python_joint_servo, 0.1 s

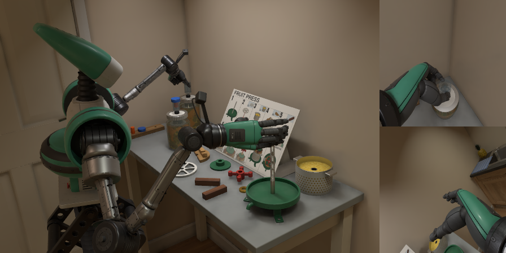R joints -3 47 48 129 -121 55 -93, 468 -426 412, 80 58 -15, 59 -81 7, 96, tips 15 -12 123, 21 106 124, 4 106 125, -13 107 122, -28 104 102. L joints 42 56 -2 81 15 -86 91, 557 641 244, 56 7 -82, 10 -99 -1, 19, tips 15 -23 124, 15 -69 125, 6 -45 63, -10 -43 56, -22 -42 51. Torso joints 280. Base. Camera 1 -1362 820, 25 90 -36, 95 -30 -8
right.servo_j([-0.050, 0.813, 0.837, 2.248, -2.120, 0.966, -1.626])
right.gripper.move(0.096)
right.move_thumb(0.015, -0.012, 0.123)
right.move_index(0.021, 0.106, 0.124)
right.move_middle(0.004, 0.106, 0.125)
right.move_ring(-0.013, 0.107, 0.122)
right.move_little(-0.028, 0.104, 0.102)
left.servo_j([0.734, 0.976, -0.033, 1.414, 0.266, -1.492, 1.593])
left.gripper.move(0.019)
left.move_thumb(0.015, -0.023, 0.124)
left.move_index(0.015, -0.069, 0.125)
left.move_middle(0.006, -0.045, 0.063)
left.move_ring(-0.010, -0.043, 0.056)
left.move_little(-0.022, -0.042, 0.051)
torso.move(0.280)
base.move(0.000, 0.000, 0.000)

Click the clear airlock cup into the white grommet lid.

left.servo_j([0.729, 0.975, -0.031, 1.415, 0.266, -1.490, 1.595])
left.gripper.move(0.004)
left.move_thumb(0.017, -0.041, 0.120)
left.move_index(0.018, -0.053, 0.120)
